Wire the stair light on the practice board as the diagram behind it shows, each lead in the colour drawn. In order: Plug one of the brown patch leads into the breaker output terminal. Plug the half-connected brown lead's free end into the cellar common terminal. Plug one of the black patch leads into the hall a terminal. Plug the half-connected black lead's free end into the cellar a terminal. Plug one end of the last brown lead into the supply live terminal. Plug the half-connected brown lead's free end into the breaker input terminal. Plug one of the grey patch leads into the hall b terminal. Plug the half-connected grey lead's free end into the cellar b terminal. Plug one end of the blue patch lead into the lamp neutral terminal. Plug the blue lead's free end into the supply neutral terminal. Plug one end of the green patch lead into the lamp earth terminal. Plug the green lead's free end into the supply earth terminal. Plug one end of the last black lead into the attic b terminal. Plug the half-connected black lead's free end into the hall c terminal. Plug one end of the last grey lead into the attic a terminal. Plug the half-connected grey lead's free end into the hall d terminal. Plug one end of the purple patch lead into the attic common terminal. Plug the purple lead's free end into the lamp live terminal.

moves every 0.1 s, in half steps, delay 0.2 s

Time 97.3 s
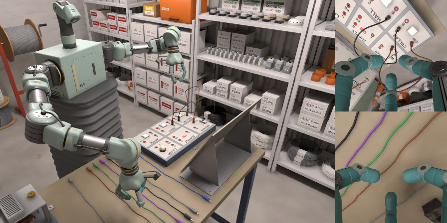C530 R470695412503600502447504415036t500474633i523513633m478513633e398613418 L513641571510597478448524582027t500522646i519489646m481489647e490614645

R498510498
hold
hold
hold
hold
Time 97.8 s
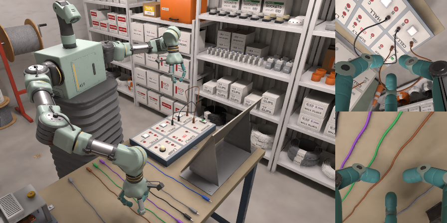C530 R470701410500600500441500419036t500474633i523513633m478513633e405617422 L513640571510597478448524582027t500522646i519489646m481489647e490614645

hold
L498498498
L498500498
hold
L498498500
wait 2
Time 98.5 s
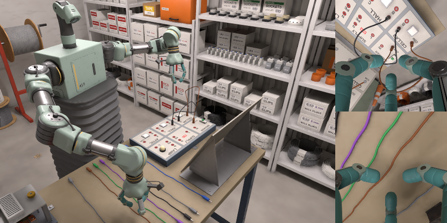C530 R471701410500600500441500419036t500474633i523513633m478513633e405617422 L513641571510597478448524582027t500522646i519489646m481489647e490614645

R496516500t500505500i495497500m505497500
R496536498500498500500
R496556496500496500500t500505499m505497499
R498558496t500504499i495497499m505497499
R498546498500496500500i495497500m505497500
R498530500t500503500m504498500
Rt500503500i496498500m504498500
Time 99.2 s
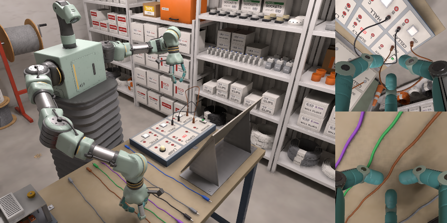C530 R470709410500600500443500418024t500480632i517510633m483509633e406623424 L513641571510597478448524582027t500522646i519489646m481489647e490614645

Rt500504500i495497500m505497500
R496500500t500504500
R496500500t500504500i496497500m504498500
Rt500504500i496498500m505498500
Rt500504500i496498500m504498500
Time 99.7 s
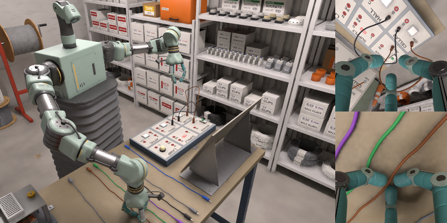C530 R471713410500600500444500417010t500485632i511506633m490506633e407626425 L513641571510597478448524582027t500522646i519489646m481489647e490614645

Rt500504500i496498500m504498500
Rt500505500i496498500m504497500
Rt500505500i495497500m505497500
Rt500501499i497498499m505497499
Rt500503498i496498497m504498497
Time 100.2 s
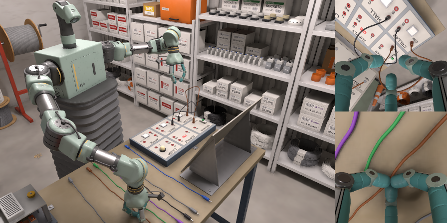C530 R471713409500600500444500417001t500490633i507504634m494504634e407625425 L513641571510597478448524582027t500522646i519489646m481489647e490614645

Rt500506496i493496495m507496495
Rt500508495i491495493m509495493
Ri490494492m510494492
Lt500505500i504498500m496498500
R496496502 Lt500511500i510494500m490494500
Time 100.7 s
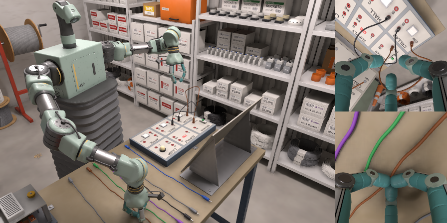C530 R471713409500600500444500417000t500491634i507504634m494504634e407625425 L513641571510597478448524582027t500522646i519489646m481489647e491614645

R496486502500500498500 Li509495500
R492460504500502496500
R488428507500506492500
R477394517499510484500 Lt500501500
R465372528499514478500
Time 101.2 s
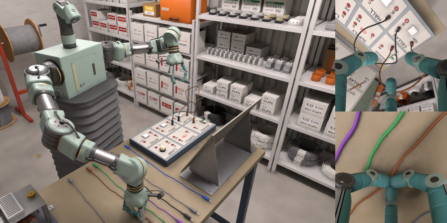C530 R470711410500600500443500418000t500491634i506504634m494504634e406624424 L513641571510597478448524582048t500532646i527484646m472484647e490614645

R452358536497518472500
R444356545497520472500t500508495 L496498498
R437360553499520472500 L494498490500504500500
R431368559499518472500 L489500479498510500500
R423374566499518472500 L480500453496520500500
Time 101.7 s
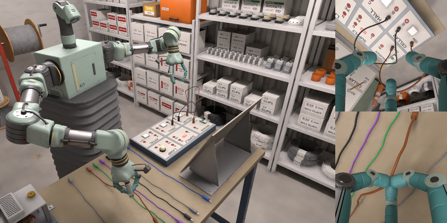C530 R463683415517598496435509424000t500491634i506504634m494504634e384608413 L513641571510597478448524582050t500533646i528484646m471483647e490614645

R415380570499518472500 L471502429494530498500
R410386577499518470500e400472503 L461502408494540498500
R406394579499518472500e406476507 L457502398492546498500
R402402585507514480500e414478510 L455502394492550500500
R398410585519510489500 L455504394490550500500
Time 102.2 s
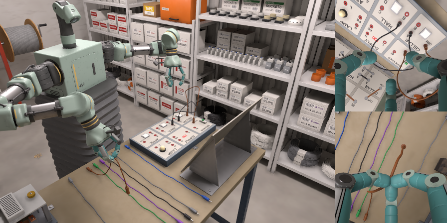C530 R447655430539592490428523434000t500491634i506504634m494504634e358600410 L508641559506596474463526589050t500533646i528484646m471483647e495616636

R394420589538500502500 L457504394490550500500
R392428589555488511500 L457504394490550500500
R388440592571474509500 L455502394490550498500
R386448592578466496500 L455504394490550498500
R392458585575462470500 L455502394490550498500
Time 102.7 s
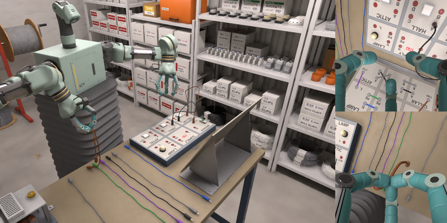C530 R424635449545589504427539444000t500491634i506504634m494504634e337598414 L498642534494594467500533595050t500533646i528484646m471483647e502619616

R406462575566466449500e342590592 L455502394490550500500
R436462551546478450500e380570580 L455502394490550500500
R465458530526490463500e434546551 L457504396490548500500
R489454515509498482500e485516515 L461504398490546500500
R500450508498504494500e506496494 L465504404492542498500
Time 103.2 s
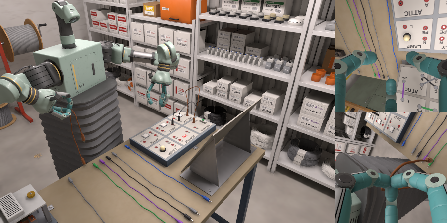C530 R402626468554563557453578458000t500491634i506504634m494504634e305614429 L488643509481592466536539585050t500533646i528484646m471483647e503620593

R504434506490508500500e527484475 L470502423492534498500
R504418506482514503500e544462464 L477500449494524498500
R512398509472520507500e581434440 L487500477
R525386513461524512500e625392426 L492496494498504500500
R543382516449528515500
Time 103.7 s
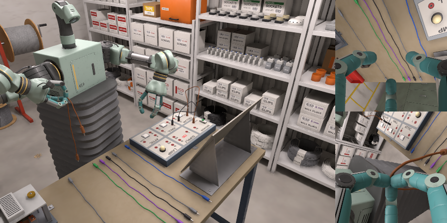C530 R401613469560560554457580458000t500491634i506504634m494504634e306613428 L480645489471590468560543567050t500533646i528484646m471483647e501619573

R557384517436534511500
R573388520424540492500
R583396524415540474500 L500496504
R593418525424520470500
R605444523445494479500e590404542
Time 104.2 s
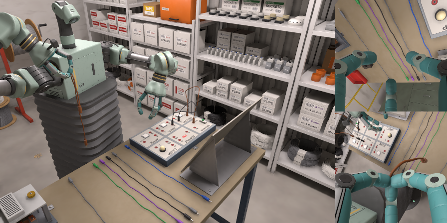C530 R411588470562578509440555442000t500491634i506504634m494504634e340579417 L479645488470590468561544566050t500533646i528484646m471483647e500619572

R621472518462472492500
R633490514470462499500
R639498513472458503500
R635500517472458503500
R623500520474462503500
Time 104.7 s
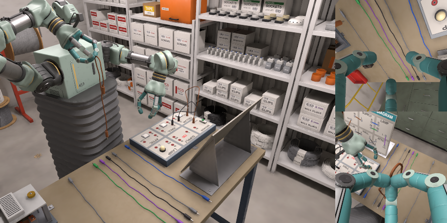C530 R436576474574564480450533420000t500491634i506504634m494504634e363557425 L479645488470590468561544566050t500533646i528484646m471483647e500619571

R609500521478466503500
R591498518480470503500
R579498514484474501500
R563498511486480501500
R550498508490486500500
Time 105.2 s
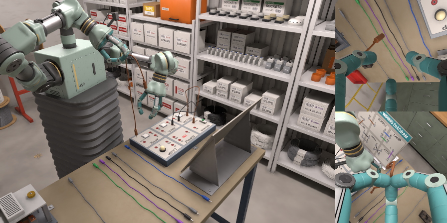C530 R464577477576565490474515405000t500491634i506504634m494504634e382557428 L479645488470590468561544566050t500533646i528484646m471483647e500619572

R534498506492490500500
R522498505496492500500
hold
R502496504
hold
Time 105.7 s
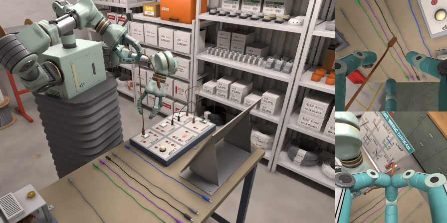C530 R476577479576565493486507401000t500491634i506504634m494504634e389557430 L479645488470590468561544566050t500533646i528484646m471483647e500619572

hold
hold
hold
hold
R498498504
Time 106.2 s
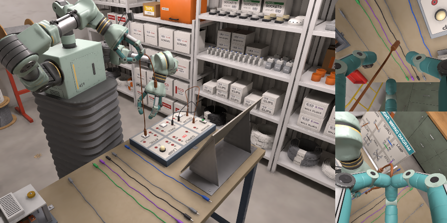C530 R476577479576565494486507401000t500491634i506504634m494504634e389558430 L479645488470590468561544566050t500533646i528484646m471483647e500619572

L498496504
hold
hold
hold
hold
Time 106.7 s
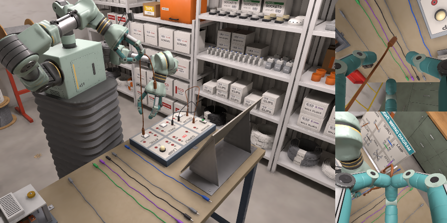C530 R476577479576565494486507401000t500491634i506504634m494504634e390558430 L479645488470590468561544566050t500533646i528484646m471483647e500619572

hold
hold
hold
hold
hold
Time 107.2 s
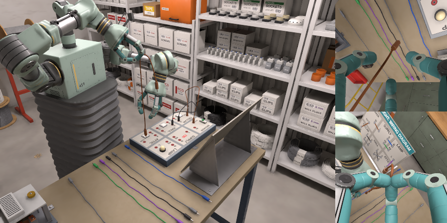C530 R476577479576565494486507401000t500491634i506504634m494504634e390558430 L479645488470590468561544566050t500533646i528484646m471483647e500619572

hold
hold
hold
hold
hold
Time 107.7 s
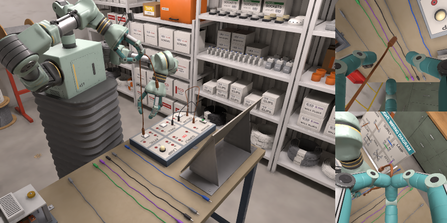C530 R476577479576565494486507401000t500491634i506504634m494504634e390558430 L479645488470590468561544566050t500533646i528484646m471483647e500619572

hold
hold
hold
hold
hold
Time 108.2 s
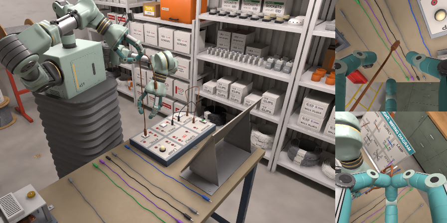C530 R476577479576565494486507401000t500491634i506504634m494504634e390558430 L479645488470590468561544566050t500533646i528484646m471483647e500619572

hold
hold
hold
hold
hold
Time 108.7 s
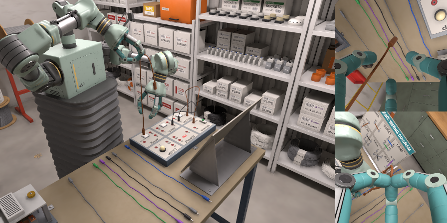C530 R476577479576565494486507401000t500491634i506504634m494504634e390558430 L479645488470590468561544566050t500533646i528484646m471483647e500619572

hold
hold
hold
hold
hold
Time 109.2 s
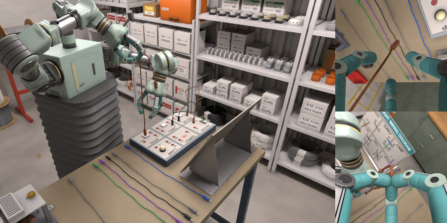C530 R476577479576565494486507401000t500491634i506504634m494504634e390558430 L479645488470590468561544566050t500533646i528484646m471483647e500619572

hold
hold
hold
hold
hold
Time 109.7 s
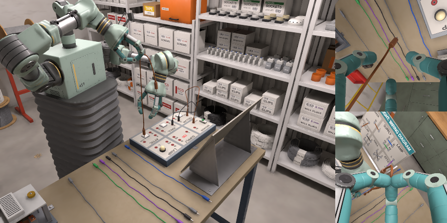C530 R476577479576565494486507401000t500491634i506504634m494504634e390558430 L479645488470590468561544566050t500533646i528484646m471483647e500619572

hold
hold
hold
hold
hold
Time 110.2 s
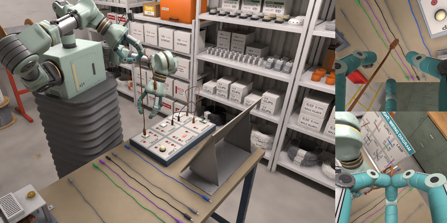C530 R476577479576565494486507401000t500491634i506504634m494504634e390558430 L479645488470590468561544566050t500533646i528484646m471483647e500619572

hold
hold
hold
hold
hold
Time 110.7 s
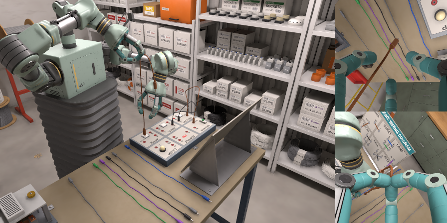C530 R476577479576565494486507401000t500491634i506504634m494504634e390558430 L479645488470590468561544566050t500533646i528484646m471483647e500619572

hold
hold
hold
hold
hold
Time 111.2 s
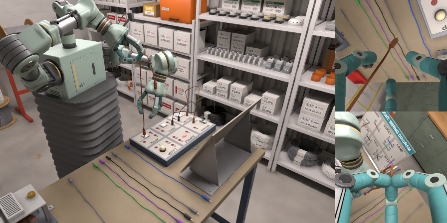C530 R476577479576565494486507401000t500491634i506504634m494504634e390558430 L479645488470590468561544566050t500533646i528484646m471483647e500619572

hold
hold
hold
hold
hold
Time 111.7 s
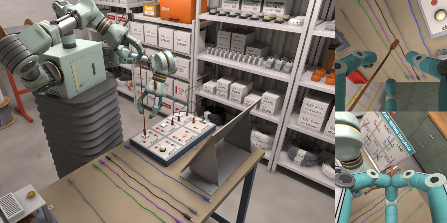C530 R476577479576565494486507401000t500491634i506504634m494504634e390558430 L479645488470590468561544566050t500533646i528484646m471483647e500619572

hold
hold
hold
hold
hold
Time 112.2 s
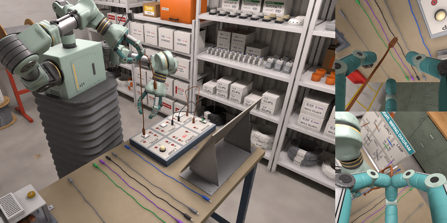C530 R476577479576565494486507401000t500491634i506504634m494504634e390558430 L479645488470590468561544566050t500533646i528484646m471483647e500619572

hold
hold
hold
hold
hold
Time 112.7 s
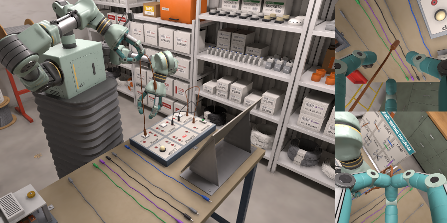C530 R476577479576565494486507401000t500491634i506504634m494504634e390558430 L479645488470590468561544566050t500533646i528484646m471483647e500619572

hold
hold
hold
hold
hold
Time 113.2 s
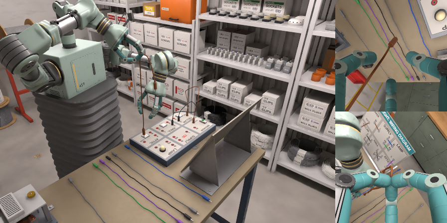C530 R476577479576565494486507401000t500491634i506504634m494504634e390558430 L479645488470590468561544566050t500533646i528484646m471483647e500619572

L494510498t500497500i498502500m503502500
L490526494t500489500i490506500m510506500
L483546489t500488500m510506500
L481558487
L477566483t500495498i493504497m508504497
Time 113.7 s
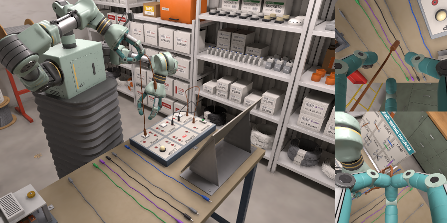C530 R476577479576565494486507401000t500491634i506504634m494504634e390558430 L479647488470590468561544566043t500529647i525486647m475485647e500620571

L477566483t500497500i498501500m503502500
L481554487t500496499i495503498m506503498
L486538493t500489495i487507493m513508493
L492518496t500499499i498501499m502501499
L496506500t500494498i492504497m508505496
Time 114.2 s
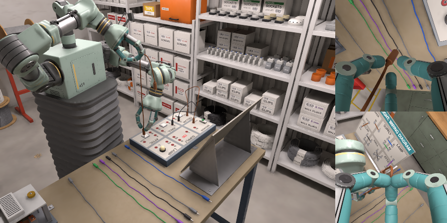C530 R476577479576565494486507401000t500491634i506504634m494504634e390558430 L474661484470590468561544566021t500518646i516491645m485491646e497630569

R498496504 Lt500489495i485508492m515509491
Lt500486493i482511488m519511488
Lt500489495i486508491m515508491
Lt500490495m514507492
L496502500t500488493i483509489m516509489
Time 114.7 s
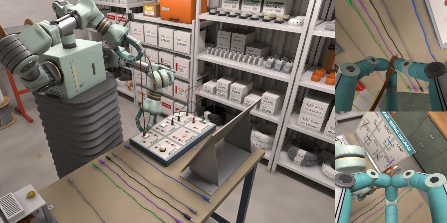C530 R476577479576565494486507401000t500491634i506504634m494504634e390558430 L474663483470590468561544566008t500513644i511494643m490495643e497631569

L496504496m517509489
L494504496m518509488
L496502498
hold
hold
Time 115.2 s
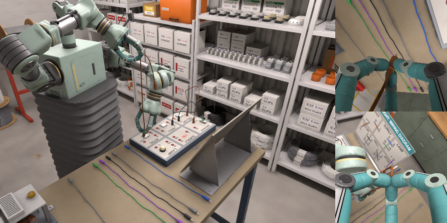C530 R476577479576565494486507401000t500491634i506504634m494504634e390558430 L473664482470590468561544566008t500512643i511494643m490494643e496632568

hold
hold
hold
hold
hold
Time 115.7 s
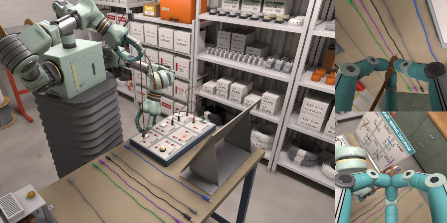C530 R476577479576565494486507401000t500491634i506504634m494504634e390558430 L473664482470590468561544566008t500512643i511494643m490494643e496632568

R506504506498496500500 L511500515500496500500
R519514511498490502500 L526500531502492500500
R541526526498486504500 L551500556504484500500i482510488
R560534541498482506500 L570498577504480498500
R573540551496480506500 L585496592506474498500
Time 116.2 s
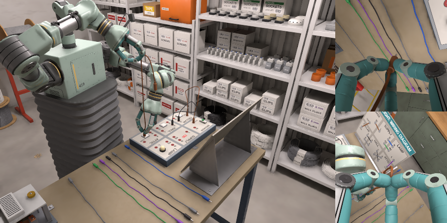C530 R478578479576565495489506401000t500491634i506504634m494504634e391559430 L475664484471590468560543567008t500512643i511494643m490494643e497632570

R577544552496478506500 L589496598506474498500
R577546550496478506500 L589496598506472500500
R574548546496476506500 L587496596506472498500
R572548543496476506500 L587498596508472498500
R572550541496474504500 L587498594508474498500
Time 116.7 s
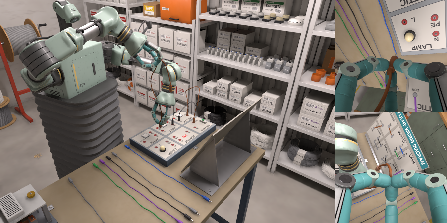C530 R494587489573569506504504400000t500491634i506504634m494504634e406563435 L494664503478592467546540579008t500512643i511494643m490494643e501630590

R572552541496474504500 L587500592508472498500
R570560539496474506500 L584508590506472498500
R564580535496476506500 L578530584506472498500t500486493i482510488m518511488
R555600527496478506500 L568554575506474500500e486526545
R541618514496480504500 L553574557506478500500
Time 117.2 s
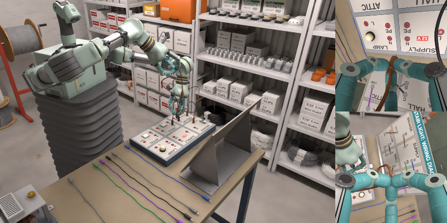C530 R511600499567573517524502403000t500491634i506504634m494504634e421572442 L514665524486594468528535589008t500512643i511494643m490494643e501627608

R526620499496482504500 L538582540506482498500
R509616486498484502500 L519580523
R497602478498486502500 L506572510502494498500
R493574482 L498554502
R494544492 L496536500
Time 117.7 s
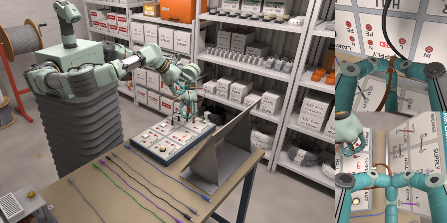C530 R520626502560576525539500408000t500491634i506504634m494504634e429588444 L527681537492595470514531594008t500512644i511494643m490495643e498634616

R496518500500498500500 L496516500
hold
R496498500
hold
hold
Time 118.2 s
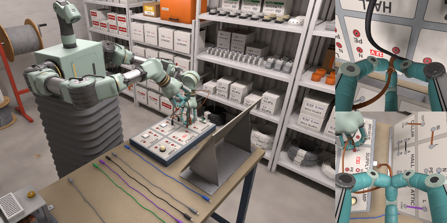C530 R520637500558577527543500410000t500491634i506504634m494504634e429595442 L527690537493595470513531594008t500512644i511494643m490495643e496639617

hold
hold
R494496496 L496496496
hold
L496496496
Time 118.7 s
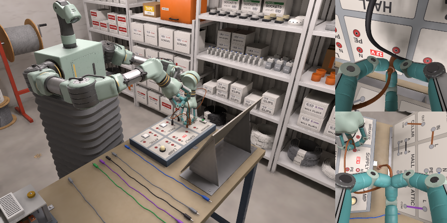C530 R520637500558577527543500410000t500491634i506504634m494504634e429595442 L527690537493595470513531594008t500512644i511494643m490495643e496639617

L496496498
hold
hold
hold
hold
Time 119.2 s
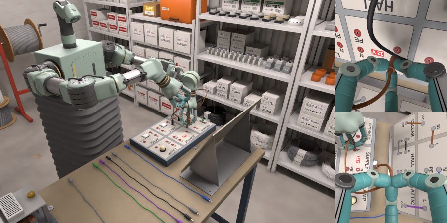C530 R519636500558577527543500410000t500491634i506504634m494504634e429595441 L527690537493595470513531594008t500512644i511494643m490495643e497639616

hold
hold
hold
hold
hold
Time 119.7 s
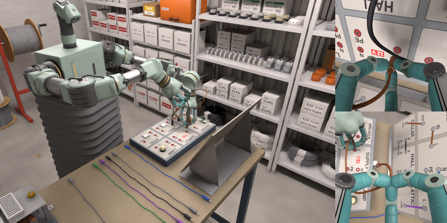C530 R519636500558577527543500410000t500491634i506504634m494504634e429595441 L527690537493595470513531594008t500512644i511494643m490495643e497639616

hold
hold
hold
hold
hold
